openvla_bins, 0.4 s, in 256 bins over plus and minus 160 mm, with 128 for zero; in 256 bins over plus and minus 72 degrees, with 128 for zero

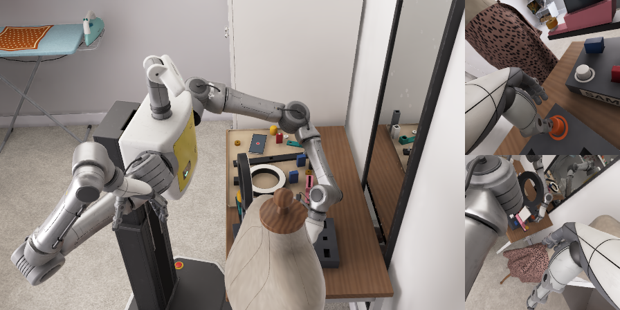R -248 168 1263, -5 88 48, 88 -19 43, 104, tips 9 -10 133, 25 112 135, 7 113 135, -11 113 131. L 260 356 1765, 4 75 66, 46 -60 65, 38, tips 14 -24 134, 26 -78 135, 7 -78 136, -11 -44 71. Base. Camera 1515, -4 -76 -65

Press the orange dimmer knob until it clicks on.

128 128 128 128 128 128 255 128 128 128 128 128 128 128 128 128 128 128 128 128 128 128 128 128 128 92 128 128 128 128 128 128 128 128 128 128 128 128 128 128 128
